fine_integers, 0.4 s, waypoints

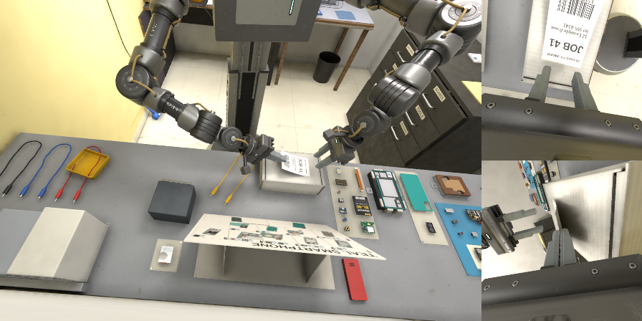R 529 30 963, 16 89 -42, -7 -42 -91, 0. L 551 152 979, -6 -33 -94, -98 17 0, 35. Base. Camera 929 -205 1584, -54 12 -83, 11 99 7
52932,3028,96308,-20010,1739,-1109,0,55104,15240,97887,18390,-21917,3188,3463,0,0,0

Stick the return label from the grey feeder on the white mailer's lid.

52897,2552,94298,-20025,1749,-1118,0,54674,12131,94953,18394,-21905,3240,3463,0,0,3
